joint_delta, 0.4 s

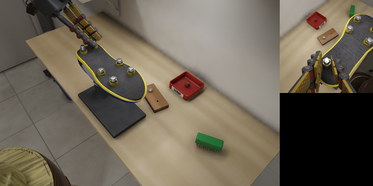R joints -40 -16 24 104 -39 69 98, 465 151 244, 42 -41 -81, -69 -73 1, 21. Torso joints 41. Camera 255 -394 632, 39 54 -75, 81 -59 -1

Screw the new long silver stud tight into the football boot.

R554397494603530301193506
